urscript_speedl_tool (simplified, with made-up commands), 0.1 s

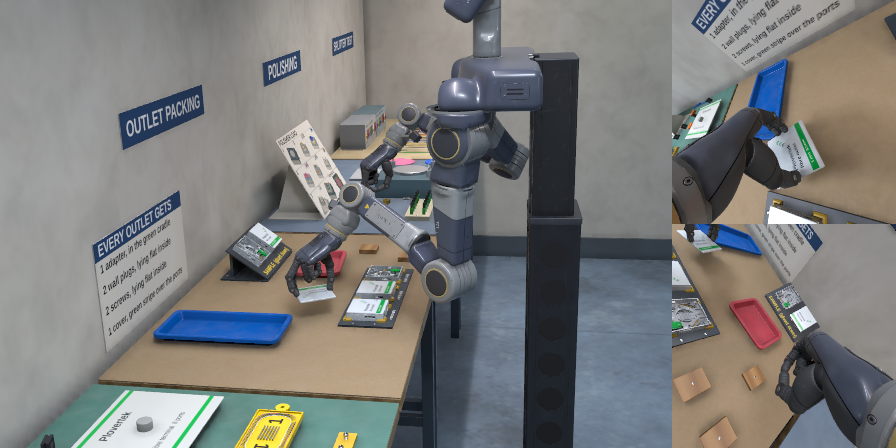R 89 586 2310, 0 100 0, -95 0 -31, 0, tips 17 39 106, 19 51 107, 6 43 69, -10 41 61, -21 40 55. L -84 692 1854, 0 100 0, 96 0 29, 66, tips 14 -7 125, 24 -87 125, 7 -90 125, -10 -42 57, -22 -42 52. Base. Camera 756, -1 28 96, 100 4 0

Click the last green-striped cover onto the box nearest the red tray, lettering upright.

right: speedl(in_tool([0.000, 0.000, 0.000, 0.00, 0.00, 0.00]), a=5)
right: rq_move(255)
right: set_thumb([0.000, 0.000, 0.000])
right: set_index([0.000, 0.000, 0.000])
right: set_middle([0.000, 0.000, 0.000])
right: set_ring([0.000, 0.000, 0.000])
right: set_little([0.000, 0.000, 0.000])
left: speedl(in_tool([0.010, 0.020, -0.008, -0.01, -0.01, 0.18]), a=5)
left: rq_move(120)
left: set_thumb([0.000, 0.000, 0.000])
left: set_index([0.000, 0.000, 0.000])
left: set_middle([0.000, 0.000, 0.000])
left: set_ring([0.000, 0.000, 0.000])
left: set_little([0.000, 0.000, 0.000])
set_base([0.000, 0.000, 0.00])
